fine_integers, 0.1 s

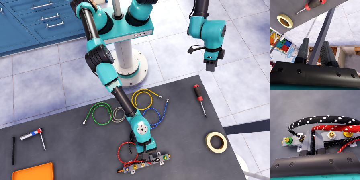R 1001 -48 916, 87 3 -49, 4 -100 0, 6. L 645 369 1060, 51 13 -85, -63 73 -27, 30. Camera 906 -84 1769, -32 6 -95, 25 97 -2
100121,-4782,91620,-26958,-551,-15734,603,64545,36911,105962,-9832,23991,-1032,3035

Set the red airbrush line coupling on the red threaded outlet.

100148,-4540,91520,-27511,1239,-16056,0,64529,36924,105968,-9829,23991,-1033,3035
